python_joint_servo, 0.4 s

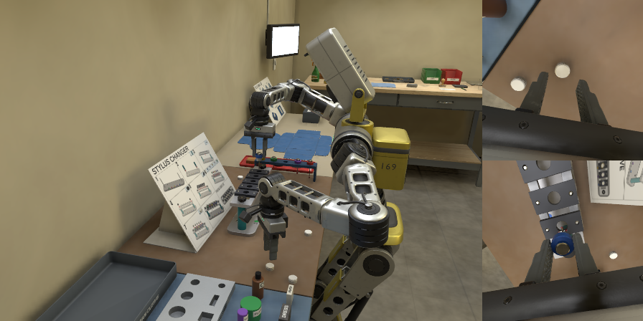R joints 110 29 -94 106 108 -91 -12, 388 -73 198, 0 0 -100, 100 -2 0, 29. L joints 117 104 -123 138 -99 90 66, 249 363 61, 0 0 -100, 51 -86 0, 40. Torso joints 403. Base. Camera 63 1332 707, 26 -90 -35, -96 -27 0
right.servo_j([1.914, 0.503, -1.638, 1.857, 1.885, -1.586, -0.205])
right.gripper.move(0.029)
left.servo_j([2.041, 1.822, -2.144, 2.411, -1.733, 1.579, 1.151])
left.gripper.move(0.040)
torso.move(0.403)
base.move(0.000, 0.000, 0.000)

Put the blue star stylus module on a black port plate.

right.servo_j([1.840, 0.509, -1.681, 1.897, 1.799, -1.521, -0.181])
right.gripper.move(0.000)
